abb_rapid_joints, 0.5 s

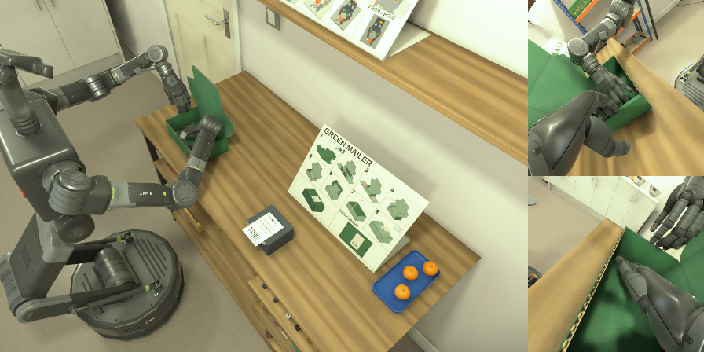R joints 58 11 -48 69 77 -80 -44, 504 20 808, -15 4 -99, 6 100 4, 28, tips 56 104 74, 26 141 101, 4 154 102, -18 145 97, -40 123 85. L joints 63 33 -38 79 88 -95 -56, 527 175 915, 0 -1 -100, 1 100 -1, 62, tips 15 -8 125, 21 -85 125, 4 -85 124, -13 -86 122, -27 -88 109. Torso joints 252. Base. Camera 93 -1021 1932, 38 50 -78, 80 -61 0
T_ROB_R: MoveAbsJ [57.8,11.1,-48.5,69.0,77.4,-80.2,-44.1], vmax, fine, tool0;
T_ROB_R: g_MoveTo 28.0;
T_ROB_R: Set_thumb [55.7,104.1,73.8];
T_ROB_R: Set_index [26.5,140.5,100.7];
T_ROB_R: Set_middle [4.2,153.6,101.6];
T_ROB_R: Set_ring [-18.0,144.7,97.5];
T_ROB_R: Set_little [-39.8,123.1,84.7];
T_ROB_L: MoveAbsJ [63.4,32.6,-38.2,78.6,88.1,-94.7,-55.8], vmax, fine, tool0;
T_ROB_L: g_MoveTo 62.1;
T_ROB_L: Set_thumb [15.2,-8.2,124.6];
T_ROB_L: Set_index [20.7,-85.5,125.4];
T_ROB_L: Set_middle [4.2,-85.1,124.3];
T_ROB_L: Set_ring [-12.7,-86.2,121.5];
T_ROB_L: Set_little [-27.4,-87.5,108.7];
Set_torso [251.7];
Set_base [0.0,0.0,0.0];

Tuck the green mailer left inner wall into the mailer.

T_ROB_R: MoveAbsJ [58.6,10.3,-49.8,67.5,76.3,-81.3,-43.3], vmax, fine, tool0;
T_ROB_R: g_MoveTo 24.4;
T_ROB_R: Set_thumb [55.3,104.0,74.1];
T_ROB_R: Set_index [27.1,143.0,97.2];
T_ROB_R: Set_middle [2.5,146.5,109.5];
T_ROB_R: Set_ring [-18.2,141.7,100.5];
T_ROB_R: Set_little [-39.8,123.1,84.5];
T_ROB_L: MoveAbsJ [61.9,32.2,-38.8,77.9,86.9,-93.5,-56.9], vmax, fine, tool0;
T_ROB_L: g_MoveTo 62.9;
T_ROB_L: Set_index [20.8,-85.6,125.5];
T_ROB_L: Set_middle [4.1,-85.9,125.8];
T_ROB_L: Set_ring [-12.7,-86.4,121.5];
Set_torso [250.6];
Set_base [0.0,0.1,0.0];
